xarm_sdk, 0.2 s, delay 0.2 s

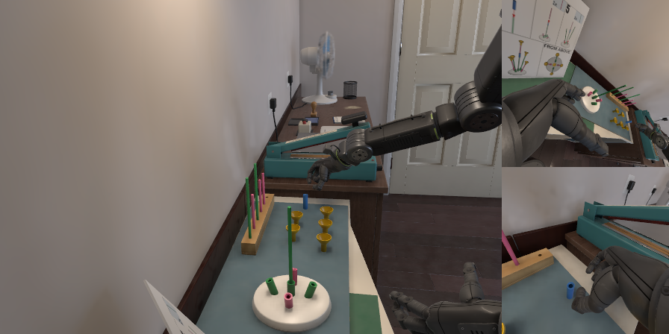R 360 -632 35, 50 5 -86, 9 -100 0, 17, tips 14 19 91, 14 60 92, 5 37 62, -9 34 55, -18 33 50. L 397 49 191, -22 -96 -15, -88 13 45, 81, tips 13 10 103, 18 -89 104, 3 -90 105, -11 -90 102, -24 -88 86. Base. Camera 678 455 533, -12 -93 -36, -99 15 -5
right.set_servo_cartesian([360.4, -631.7, 35.2, -179.9, -30.2, 5.0])
right.set_gripper_position(180)
right.move_thumb(13.7, 18.6, 90.5)
right.move_index(13.9, 59.6, 91.6)
right.move_middle(5.2, 36.8, 62.3)
right.move_ring(-8.6, 34.1, 55.2)
right.move_little(-18.1, 32.6, 50.3)
left.set_servo_cartesian([397.0, 49.3, 191.1, 108.5, -61.6, -29.3])
left.set_gripper_position(850)
left.move_thumb(12.7, 10.3, 103.3)
left.move_index(17.7, -89.0, 104.3)
left.move_middle(3.3, -89.5, 105.2)
left.move_ring(-10.5, -90.1, 102.1)
left.move_little(-23.6, -87.9, 85.7)
base.move(0.0, 0.0, 0.0)

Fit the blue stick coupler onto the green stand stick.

right.set_servo_cartesian([368.9, -629.1, 19.9, -179.9, -30.0, 4.9])
right.set_gripper_position(182)
right.move_index(13.5, 59.6, 91.5)
right.move_middle(5.2, 36.8, 61.6)
right.move_ring(-8.6, 34.3, 55.3)
right.move_little(-17.7, 33.0, 49.6)
left.set_servo_cartesian([396.9, 49.3, 191.1, 108.5, -61.7, -29.2])
